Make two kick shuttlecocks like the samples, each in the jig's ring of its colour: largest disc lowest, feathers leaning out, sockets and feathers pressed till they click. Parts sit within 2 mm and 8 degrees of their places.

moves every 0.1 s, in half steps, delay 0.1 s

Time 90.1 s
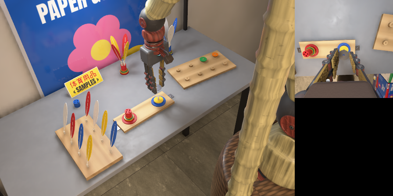C544 R497692465500600500579500561032e540543411

R504526496501500501500
R506534497
R506536497
R506528497
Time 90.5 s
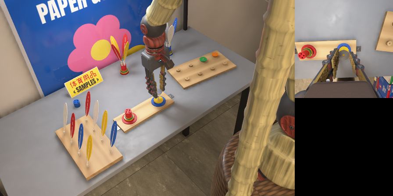C544 R498698465500600500579500561032e539545413

R504520496
R503508497
hold
hold
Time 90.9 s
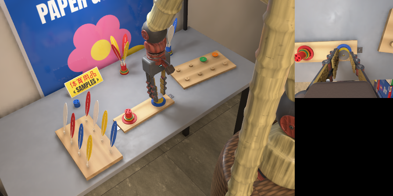C544 R498702465500600500579500561032e537548415

R503496500
R503498500
R503502500500502500500
R503506497
R501508499
R501508499
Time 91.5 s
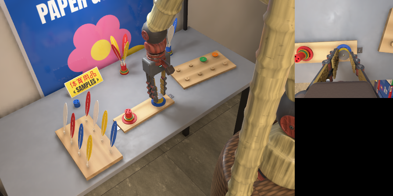C544 R498703465500600500580500560032e537549416

R503508500
R504508499
R503506500
R501502499
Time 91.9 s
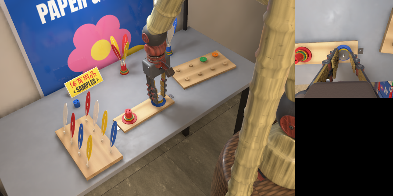C544 R498706465500600500580500560032e536550417

hold
hold
R501498499500500500511
hold
hold
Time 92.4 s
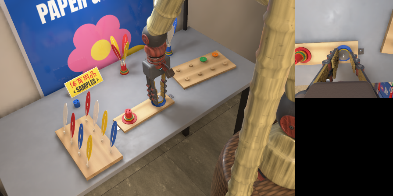C544 R498706465500600500580500560032e536551417

hold
hold
hold
hold
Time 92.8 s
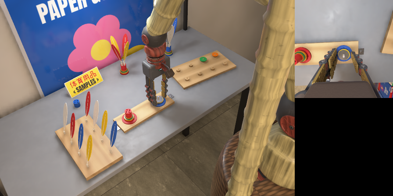C544 R498707465500600500580500560043e536551417

hold
R504486499
R504474501500500500497
R506456511
R514446526
R530446548500502500500
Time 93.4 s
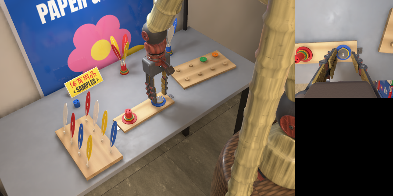C544 R498702466500600500580500560043e537548416

R550456571500504500500
R571472593500506500500
R585488604500508500500
R593496607500508500500
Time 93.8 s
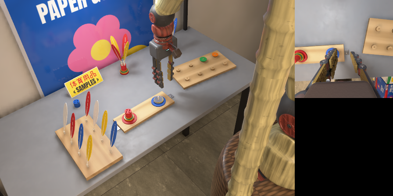C544 R506694479500600500581500558040e544546419

R598498606501508499500
R599498605501508499500
R598498606501510499500
R598502606501510499500
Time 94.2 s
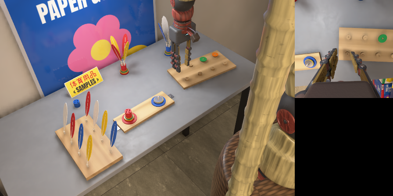C544 R525694500499600499584501554040e553550430

R595506600503508497500
R582512585503506497500
R564516566501506499500
R540516542
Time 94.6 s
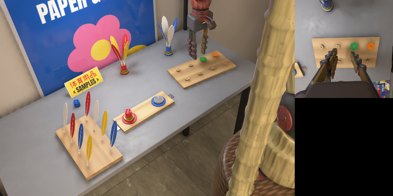C544 R543696520500600499587501549040e562558441

R522512520
R507504507
R501500499
hold
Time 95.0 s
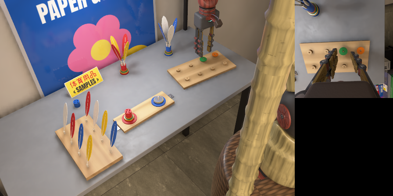C544 R549699526500600499588501547040e565562446

hold
hold
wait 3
R499496496
hold
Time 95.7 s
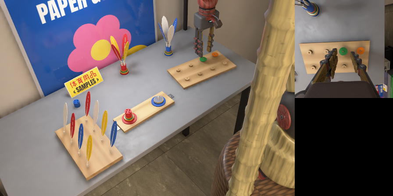C544 R549699526500600500588500547040e564562446

hold
hold
R501502499
R501508499
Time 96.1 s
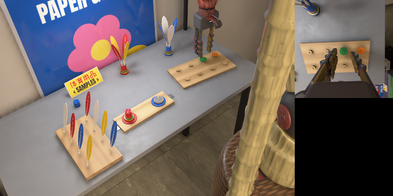C544 R549699526500600500588500547040e564562446

R501518499
R500524497
R500530497
R500530497501500501485
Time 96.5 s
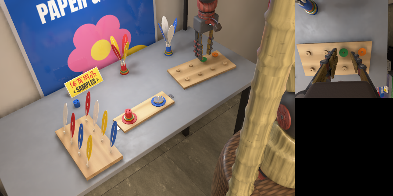C544 R549703526500600500588500547040e564564447

R500522497
R500512497
R500502500
hold
